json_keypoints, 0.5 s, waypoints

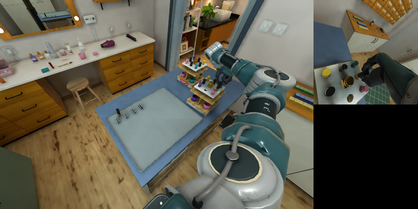R 358 -748 243, -4 -1 -100, -73 -68 4, 10, tips 15 34 124, 23 57 124, 6 63 125, -10 43 56, -22 42 51. Base. Head -39 48. Camera 157 -58 712, 50 -42 -76, -63 -78 1
{"arm": {"points": [363.6, -746.9, 362.5, 369.5, -737.5, 242.0, 347.3, -758.3, 243.2], "thumb": [15.0, 34.3, 123.8], "index": [23.0, 56.7, 124.1], "middle": [5.9, 62.7, 125.2], "ring": [-10.5, 43.3, 55.5], "little": [-22.0, 41.9, 50.9]}, "base": [0.0, 0.0, 0.000], "head": [-0.683, 0.837]}

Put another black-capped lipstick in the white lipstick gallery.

{"arm": {"points": [363.4, -746.1, 347.8, 365.6, -739.7, 227.6, 351.1, -753.4, 228.3], "thumb": [15.2, 45.0, 119.8], "index": [22.5, 54.5, 123.3], "middle": [5.7, 54.0, 121.5], "ring": [-10.7, 43.6, 55.2], "little": [-21.4, 41.1, 51.3]}}
